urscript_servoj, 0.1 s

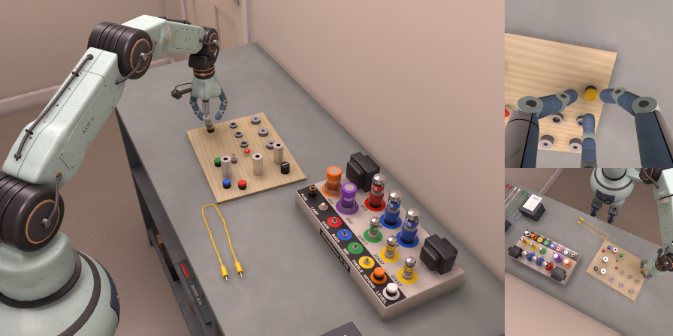R joints -38 59 56 -4 61 -22, 514 415 59, 0 0 -100, 47 88 0, 35, tips 0 -26 146, 22 13 146, -22 13 147. Torso joints 308. Base. Camera 84 -777 951, 32 68 -66, 89 -46 -4
servoj([-0.6677, 1.0216, 0.9821, -0.0621, 1.0669, -0.3829])
rq_move(192)
set_thumb([0.000, -0.026, 0.146])
set_index([0.022, 0.013, 0.146])
set_middle([-0.022, 0.013, 0.147])
set_torso([0.308])
set_base([0.000, 0.000, 0.0000])

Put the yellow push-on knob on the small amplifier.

servoj([-0.6677, 1.0284, 0.9832, -0.0578, 1.0538, -0.3848])
set_index([0.023, 0.013, 0.146])
